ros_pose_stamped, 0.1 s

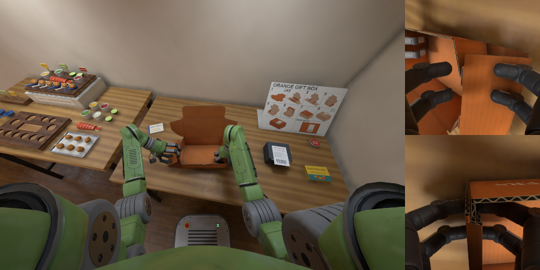R 436 -124 873, -4 5 -100, 0 100 5, 6, tips 18 -12 127, 18 10 126, -18 10 127, -18 -12 127. L 432 144 932, -8 -68 -73, -8 74 -67, 46, tips 18 31 130, 18 -31 130, -18 -31 131, -18 31 129. Base. Head 0 54. Camera 105 1 1597, 58 0 -81, 0 -100 0
right_pose: {position: {x: 0.4356, y: -0.1237, z: 0.8730}, orientation: {x: 0.001, y: -0.999, z: -0.027, w: 0.018}}
right_gripper: {position: 0.0056}
right_thumb: {thumb_x: 0.0180, thumb_y: -0.0120, thumb_z: 0.1268}
right_index: {index_x: 0.0184, index_y: 0.0096, index_z: 0.1261}
right_middle: {middle_x: -0.0184, middle_y: 0.0097, middle_z: 0.1266}
right_ring: {ring_x: -0.0184, ring_y: -0.0118, ring_z: 0.1274}
left_pose: {position: {x: 0.4322, y: 0.1438, z: 0.9322}, orientation: {x: 0.022, y: -0.930, z: 0.363, w: 0.050}}
left_gripper: {position: 0.0456}
left_thumb: {thumb_x: 0.0183, thumb_y: 0.0309, thumb_z: 0.1304}
left_index: {index_x: 0.0184, index_y: -0.0308, index_z: 0.1305}
left_middle: {middle_x: -0.0184, middle_y: -0.0305, middle_z: 0.1307}
left_ring: {ring_x: -0.0184, ring_y: 0.0309, ring_z: 0.1294}
base: {forward: 0.0000, left: 0.0000, turn_left: 0.000}
head: {pan: -0.001, tilt: 0.950}

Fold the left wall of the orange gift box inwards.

right_pose: {position: {x: 0.4351, y: -0.1238, z: 0.8706}, orientation: {x: 0.002, y: -0.999, z: -0.030, w: 0.019}}
right_gripper: {position: 0.0000}
right_thumb: {thumb_x: 0.0180, thumb_y: -0.0098, thumb_z: 0.1259}
right_index: {index_x: 0.0184, index_y: 0.0048, index_z: 0.1247}
right_middle: {middle_x: -0.0184, middle_y: 0.0038, middle_z: 0.1236}
right_ring: {ring_x: -0.0184, ring_y: -0.0018, ring_z: 0.1205}
left_pose: {position: {x: 0.4331, y: 0.1156, z: 0.9323}, orientation: {x: 0.016, y: -0.937, z: 0.347, w: 0.043}}
left_thumb: {thumb_x: 0.0182, thumb_y: 0.0310, thumb_z: 0.1304}
left_index: {index_x: 0.0184, index_y: -0.0309, index_z: 0.1304}
left_middle: {middle_x: -0.0184, middle_y: -0.0303, middle_z: 0.1306}
left_ring: {ring_x: -0.0184, ring_y: 0.0306, ring_z: 0.1302}
base: {forward: -0.0001, left: 0.0000, turn_left: 0.000}
